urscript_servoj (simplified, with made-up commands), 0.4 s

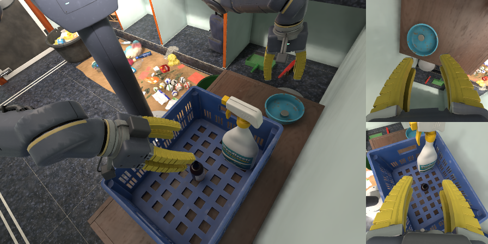R joints 74 35 -72 77 118 -69 -17, 752 -118 236, 24 65 -72, 94 -34 0, 66. L joints 60 21 -35 68 89 -138 16, 754 290 161, 12 8 -99, -83 -53 -15, 61. Camera 956 -207 629, -51 28 -81, 65 75 -15
right: servoj([1.2975, 0.6040, -1.2494, 1.3419, 2.0628, -1.2060, -0.2983])
right: rq_move(103)
left: servoj([1.0416, 0.3650, -0.6098, 1.1906, 1.5569, -2.4065, 0.2756])
left: rq_move(115)

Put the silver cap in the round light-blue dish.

right: servoj([1.3432, 0.6210, -1.2424, 1.3577, 2.1058, -1.2552, -0.2629])
right: rq_move(104)
left: servoj([1.0486, 0.3722, -0.6158, 1.2058, 1.6072, -2.4480, 0.3185])
left: rq_move(116)
